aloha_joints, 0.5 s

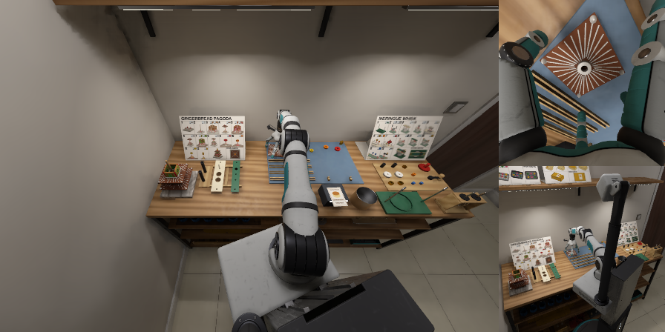R joints 26 77 39 0 63 92, 721 -319 929, 0 0 -100, -46 -89 0, 144, tips 0 -81 147, 110 -36 132, 47 64 147, -47 64 147, -113 -37 129. Torso joints 821. Base. Camera 14 159 1761, 58 -22 -79, -35 -94 0
[0.450, 1.350, 0.684, -0.001, 1.105, 1.601, 0.91, 0.000, -0.081, 0.147, 0.110, -0.036, 0.132, 0.047, 0.064, 0.147, -0.047, 0.064, 0.147, -0.113, -0.037, 0.129, 0.821, 0.000, 0.000, 0.000]

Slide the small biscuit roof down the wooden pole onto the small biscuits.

[0.451, 1.447, 0.608, -0.001, 1.085, 1.600, 0.91, 0.000, -0.080, 0.147, 0.114, -0.037, 0.128, 0.047, 0.064, 0.147, -0.047, 0.065, 0.147, -0.113, -0.037, 0.129, 0.821, 0.000, 0.000, 0.000]
